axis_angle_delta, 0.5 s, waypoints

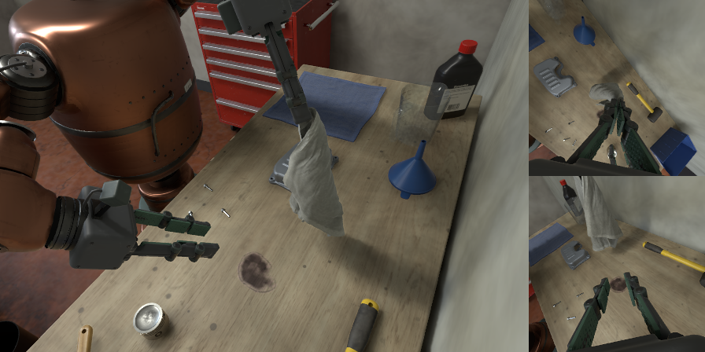R 519 -348 1106, 45 55 -71, 77 -64 -1, 34. L 626 -174 1266, 34 -6 -94, 46 -86 22, 2. Camera 777 -535 1533, -37 59 -72, 89 44 -10

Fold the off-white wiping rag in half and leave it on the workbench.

left position: 0.0 0.0 0.0; rotation: 0.06 0.14 0.99 0.1; gripper: 0.0
